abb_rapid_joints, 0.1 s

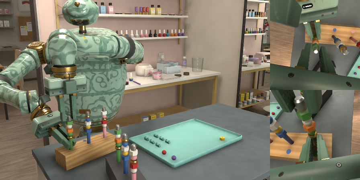R joints 82 13 -78 70 -108 36 -25, 659 99 68, 39 77 -50, 89 -45 1, 10. L joints 113 5 -97 39 139 -116 113, 663 102 158, -1 0 -100, -64 77 1, 21. Torso joints 229. Base. Camera 1378 374 410, -97 -9 -23, -9 100 -1
T_ROB_R: MoveAbsJ [81.8,12.7,-77.9,70.3,-107.6,35.7,-25.1], vmax, fine, tool0;
T_ROB_R: g_MoveTo 10.0;
T_ROB_L: MoveAbsJ [112.6,4.8,-96.5,38.8,139.4,-115.8,112.5], vmax, fine, tool0;
T_ROB_L: g_MoveTo 20.8;
Set_torso [228.9];
Set_base [0.0,0.0,0.0];

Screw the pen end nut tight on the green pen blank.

T_ROB_R: g_MoveTo 8.7;
T_ROB_L: MoveAbsJ [112.4,4.4,-96.4,38.0,139.3,-115.9,112.2], vmax, fine, tool0;
T_ROB_L: g_MoveTo 0.0;
Set_base [-0.2,0.0,0.0];
